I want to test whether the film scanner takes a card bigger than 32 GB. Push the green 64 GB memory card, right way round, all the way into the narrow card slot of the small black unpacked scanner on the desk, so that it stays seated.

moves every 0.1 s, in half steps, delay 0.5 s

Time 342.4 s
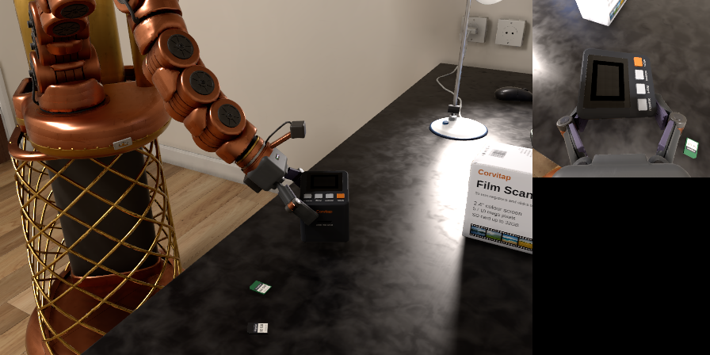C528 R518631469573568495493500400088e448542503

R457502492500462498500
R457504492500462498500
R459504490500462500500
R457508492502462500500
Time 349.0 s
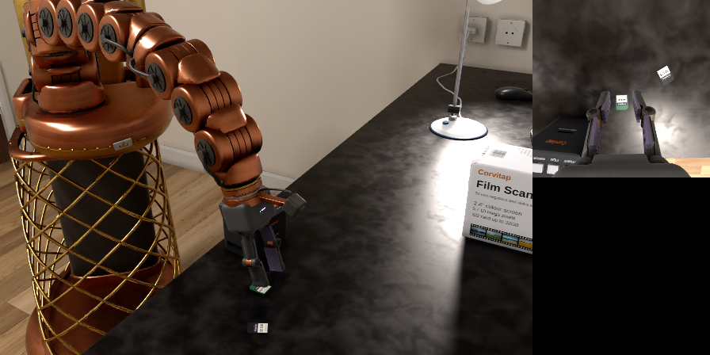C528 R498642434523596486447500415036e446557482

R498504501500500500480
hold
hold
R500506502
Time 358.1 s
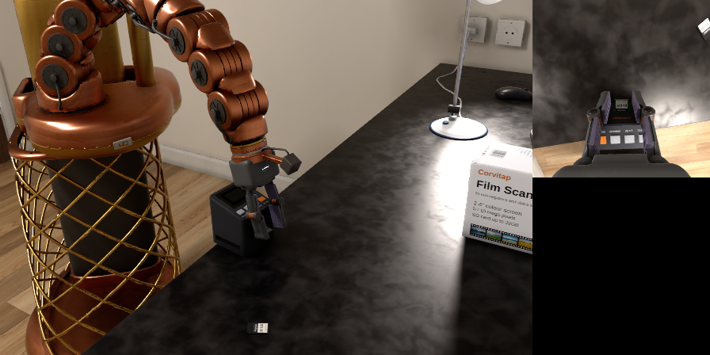C528 R499637461521596482434500425038e451546511

R497426503497476495540
R490432508497472495540
R480444516498472493539
R471462526498476491500
R464478530496482491500
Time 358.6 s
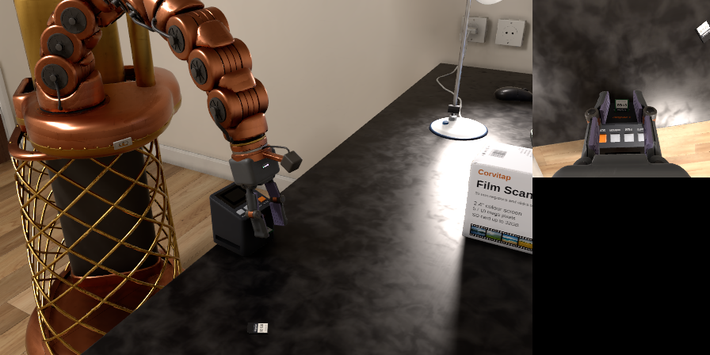C528 R499635461521596482436500423042e450544510

R461494532496486491500
R465500533497488489500
R471502528497492487500
R471500526496496485500e466460496
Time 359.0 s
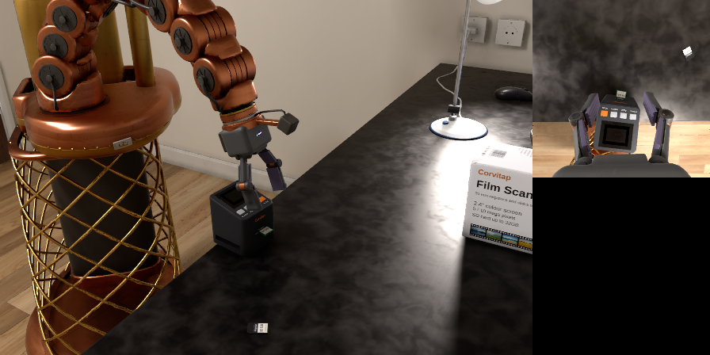C528 R498621463528595484451499413075e440532507

R471504526495500480500e478458505
R464514528492504473500e472470512
R458514527490506467500
R465508524488508464500
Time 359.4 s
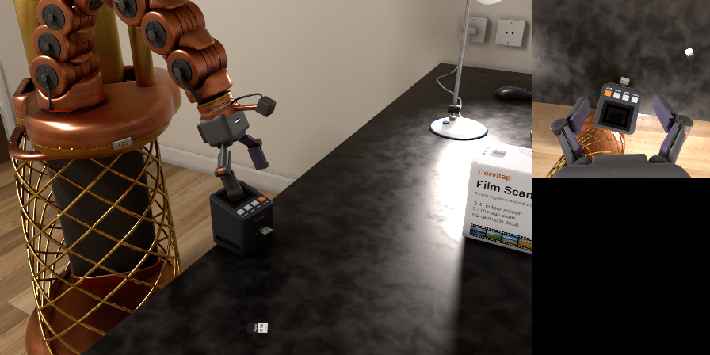C528 R491618469536592483460499408096e424528504

R475506519489506469500e460518505
R486504509494504482500e468518494
Re482512491
hold
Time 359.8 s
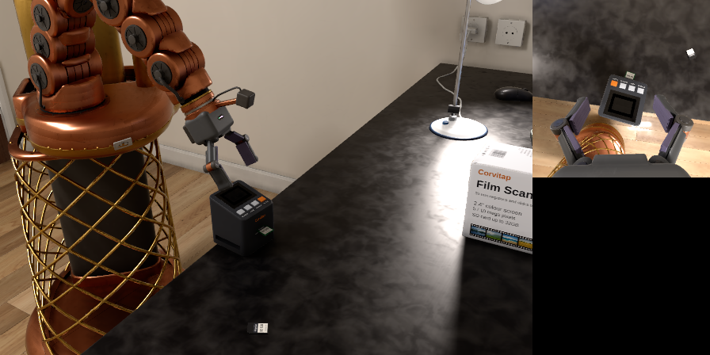C528 R486618475548585479461499408096e418521506

hold
R500500502
hold
hold
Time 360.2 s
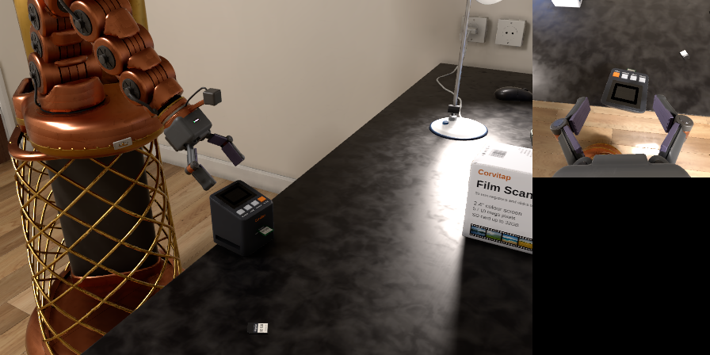C528 R480619478562572470457499410096e412522508

R500500502
hold
hold
hold
R503524495500510500500
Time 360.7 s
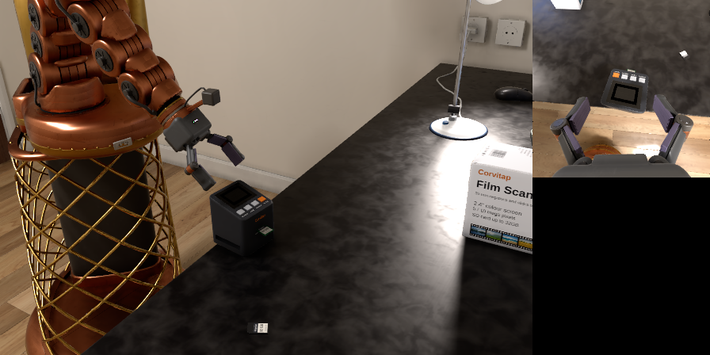C528 R480620478562572470457500410096e411522508

R508548492500522500500e558530506
R510560492501524502500e565538505
R506556491501522502500e557538504
R504554493501518504500e547536501
R501552496501516504500e536538496
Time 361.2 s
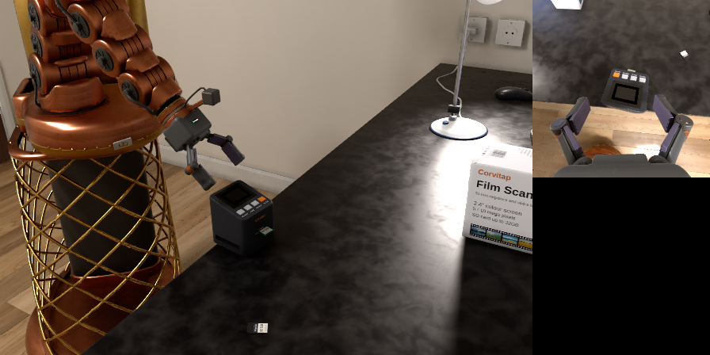C528 R480620479562572469456500410096e411522508

R500548498503514503500e527538492
R500542498501512502500e520534493
R500526500e512522495
R500510500500502502500
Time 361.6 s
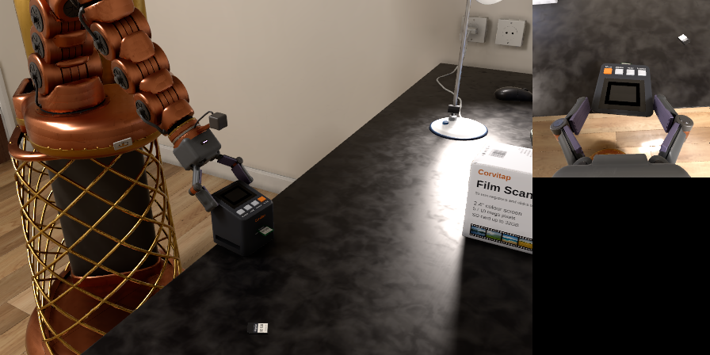C528 R482632477556573461443500418096e423529508

hold
R500500500
hold
R500500500500500500478
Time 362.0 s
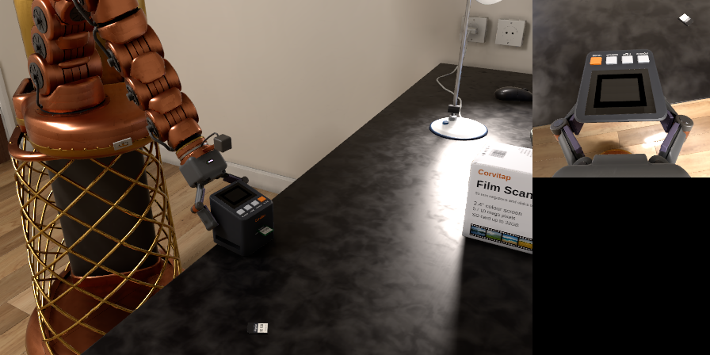C528 R482641476550575458435500424096e429537507

hold
hold
hold
hold
hold
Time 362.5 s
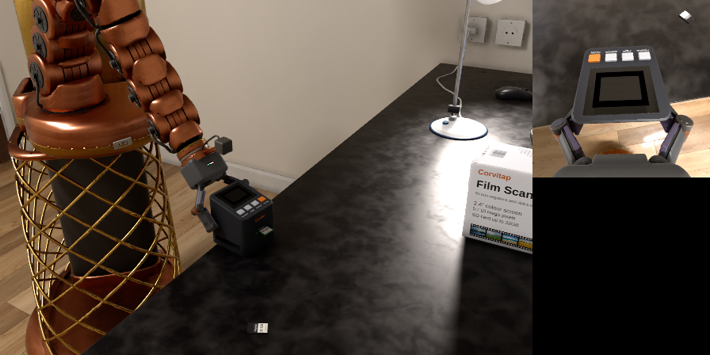C528 R482642476550576457435500424096e429538507

hold
hold
R500492500501498502500
R501478502506492508500e489474502
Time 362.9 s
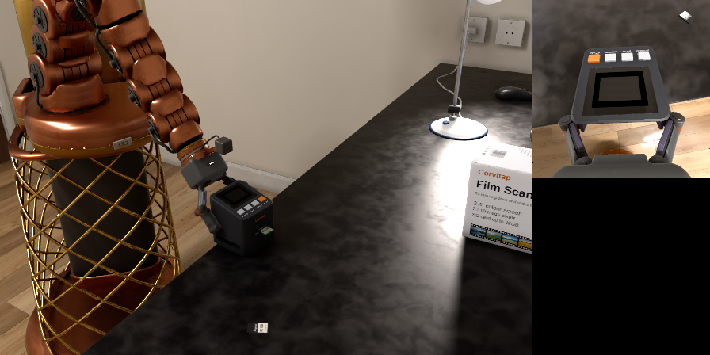C528 R482642476550576457435500424086e430538507

R505470503508484510500
R510472502510478511500
R511478505509472513500
R511482507509468514500
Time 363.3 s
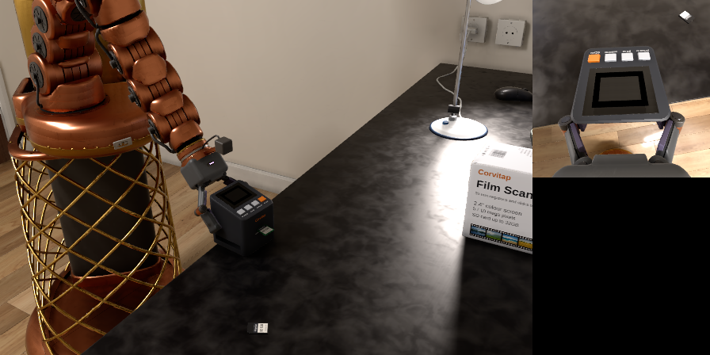C528 R482642476550576457435500424086e430538507

R511484505507468514500
R509486506506468516500
R511486505506466516500
R511486505506466516500
